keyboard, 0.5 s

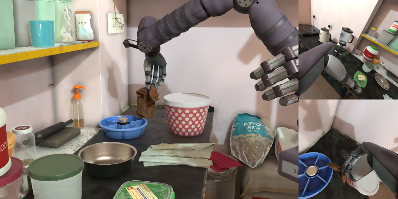R 0 248 1285, -7 100 -2, 30 5 95, 0, tips 16 27 139, 21 40 139, 5 38 139, -13 42 136, -28 45 121. L 205 75 482, -55 54 64, 77 4 63, 114, tips 15 24 137, 21 -109 141, 4 -109 141, -13 -110 136, -28 -111 118. Camera 439, 0 23 97, 100 0 0

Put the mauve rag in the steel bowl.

R> a40 r5 s113 i6 q10 j8
